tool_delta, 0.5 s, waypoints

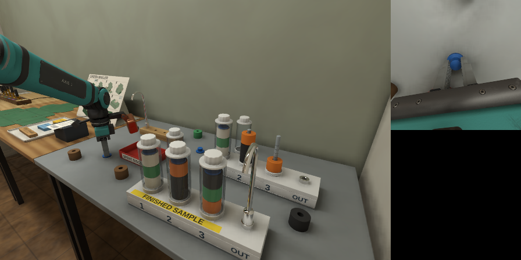R -371 377 707, 0 100 0, -46 0 89, 21. Camera 396, 0 37 93, 100 1 0

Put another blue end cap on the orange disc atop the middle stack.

R479481445500500490479
